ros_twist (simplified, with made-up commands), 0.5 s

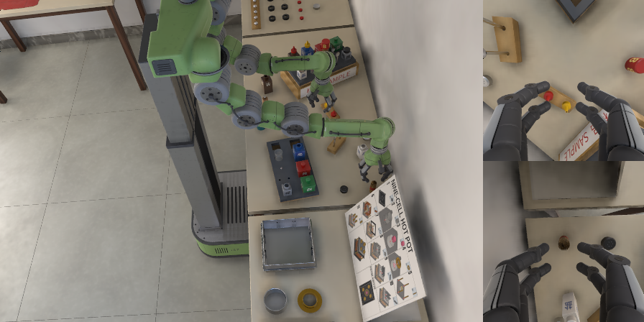R 638 -277 86, 0 -14 -99, -100 1 0, 43, tips 19 -29 147, 18 29 146, -18 29 146, -18 -29 147. L 476 91 110, 0 0 -100, -81 59 0, 42, tips 18 29 147, 18 -29 147, -18 -29 147, -18 29 147. Base. Camera 268 -1223 1612, -8 57 -82, 99 -2 -11

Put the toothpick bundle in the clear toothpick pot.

right_twist: {linear: {x: -0.002, y: 0.000, z: -0.045}, angular: {x: 0.00, y: 0.00, z: 0.00}}
right_gripper: {position: 0.031}
right_thumb: {thumb_x: 0.000, thumb_y: 0.014, thumb_z: -0.003}
right_index: {index_x: 0.000, index_y: -0.017, index_z: -0.003}
right_middle: {middle_x: 0.000, middle_y: -0.017, middle_z: -0.003}
right_ring: {ring_x: 0.000, ring_y: 0.018, ring_z: -0.004}
left_twist: {linear: {x: 0.000, y: 0.000, z: 0.000}, angular: {x: 0.00, y: 0.00, z: 0.00}}
left_gripper: {position: 0.042}
left_thumb: {thumb_x: 0.000, thumb_y: 0.000, thumb_z: 0.000}
left_index: {index_x: 0.000, index_y: 0.000, index_z: 0.000}
left_middle: {middle_x: 0.000, middle_y: 0.000, middle_z: 0.000}
left_ring: {ring_x: 0.000, ring_y: 0.000, ring_z: 0.000}
cmd_vel: {linear: {x: 0.000, y: 0.000}, angular: {z: 0.000}}
